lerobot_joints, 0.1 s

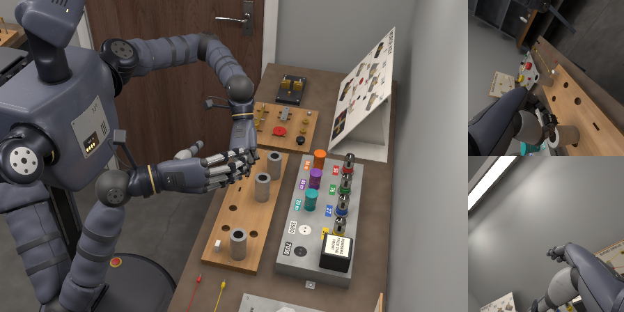R joints 38 30 -10 136 -138 61 -90, 497 -90 385, 33 93 -14, 92 -28 29, 96, tips 15 -12 123, 21 106 124, 4 106 125, -13 107 122, -28 104 102. L joints 60 62 -62 121 85 -57 -39, 475 172 94, 33 3 -94, -8 100 0, 6, tips 15 -33 124, 15 -64 125, 7 -44 67, -10 -40 59, -21 -39 54. Torso joints 709. Base. Camera 790 -815 1072, -25 70 -67, 94 34 0
{"right_j1.pos": 37.6, "right_j2.pos": 30.1, "right_j3.pos": -10.4, "right_j4.pos": 136.1, "right_j5.pos": -137.6, "right_j6.pos": 61.1, "right_j7.pos": -90.4, "right_grip.pos": 100, "right_thumb_x.pos": 15.0, "right_thumb_y.pos": -12.0, "right_thumb_z.pos": 123.1, "right_index_x.pos": 21.1, "right_index_y.pos": 105.6, "right_index_z.pos": 124.2, "right_middle_x.pos": 4.0, "right_middle_y.pos": 106.3, "right_middle_z.pos": 125.3, "right_ring_x.pos": -12.5, "right_ring_y.pos": 106.7, "right_ring_z.pos": 121.6, "right_little_x.pos": -28.1, "right_little_y.pos": 104.4, "right_little_z.pos": 102.2, "left_j1.pos": 60.2, "left_j2.pos": 62.5, "left_j3.pos": -61.7, "left_j4.pos": 120.7, "left_j5.pos": 85.1, "left_j6.pos": -57.1, "left_j7.pos": -39.0, "left_grip.pos": 6, "left_thumb_x.pos": 15.4, "left_thumb_y.pos": -33.5, "left_thumb_z.pos": 123.8, "left_index_x.pos": 15.4, "left_index_y.pos": -64.4, "left_index_z.pos": 125.1, "left_middle_x.pos": 6.7, "left_middle_y.pos": -43.6, "left_middle_z.pos": 66.8, "left_ring_x.pos": -9.6, "left_ring_y.pos": -39.8, "left_ring_z.pos": 59.2, "left_little_x.pos": -21.2, "left_little_y.pos": -39.5, "left_little_z.pos": 54.2, "t1.pos": 709.1, "forward.pos": 0.0, "left.pos": 0.0, "turn_left.pos": 0.0}

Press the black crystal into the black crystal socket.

{"right_j1.pos": 37.7, "right_j2.pos": 30.1, "right_j3.pos": -10.3, "right_j4.pos": 136.2, "right_j5.pos": -137.5, "right_j6.pos": 61.1, "right_j7.pos": -90.4, "right_grip.pos": 100, "right_thumb_x.pos": 14.9, "right_thumb_y.pos": -12.0, "right_thumb_z.pos": 123.1, "right_index_x.pos": 21.1, "right_index_y.pos": 105.6, "right_index_z.pos": 124.3, "right_middle_x.pos": 3.9, "right_middle_y.pos": 106.3, "right_middle_z.pos": 125.3, "right_ring_x.pos": -12.6, "right_ring_y.pos": 106.7, "right_ring_z.pos": 121.6, "right_little_x.pos": -28.2, "right_little_y.pos": 104.3, "right_little_z.pos": 102.2, "left_j1.pos": 64.4, "left_j2.pos": 52.8, "left_j3.pos": -64.5, "left_j4.pos": 112.4, "left_j5.pos": 82.6, "left_j6.pos": -59.0, "left_j7.pos": -37.7, "left_grip.pos": 0, "left_thumb_x.pos": 16.3, "left_thumb_y.pos": -45.2, "left_thumb_z.pos": 120.0, "left_index_x.pos": 17.3, "left_index_y.pos": -52.5, "left_index_z.pos": 121.2, "left_middle_x.pos": 6.6, "left_middle_y.pos": -43.6, "left_middle_z.pos": 64.3, "left_ring_x.pos": -9.7, "left_ring_y.pos": -40.8, "left_ring_z.pos": 57.6, "left_little_x.pos": -21.2, "left_little_y.pos": -40.4, "left_little_z.pos": 52.5, "t1.pos": 708.7, "forward.pos": 0.0, "left.pos": 0.0, "turn_left.pos": 0.0}
